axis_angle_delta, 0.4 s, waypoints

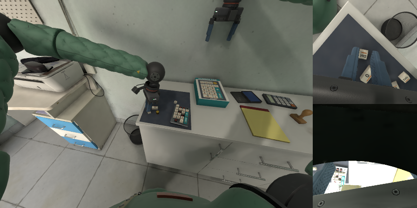R 741 -407 325, 0 0 -100, 0 -100 0, 110. L 543 -7 45, -5 21 -98, 97 22 0, 21. Camera 143 -12 466, 71 -8 -70, -11 -99 0

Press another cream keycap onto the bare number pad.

right position: 0.0 0.1 0.1
left position: 0.0 0.0 -0.4; rotation: -0.16 -0.97 0.20 0.4
